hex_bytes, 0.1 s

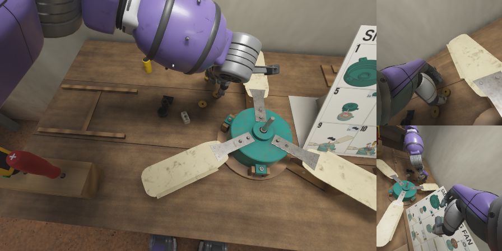R 440 147 163, 1 100 0, -60 0 80, 16, tips 17 25 106, 17 69 108, 6 44 74, -10 40 66. L 90 424 364, 0 100 0, 11 0 -99, 35, tips 15 -22 124, 24 -72 125, 6 -72 125, -10 -40 66. Base. Head 6 61. Camera 470, 0 88 48, 100 0 0

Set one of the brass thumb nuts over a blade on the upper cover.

800800800800800800D5280080080080080080080080080080080080080080084E8018007E2A21800800800800800800800800800800800800800800800800800
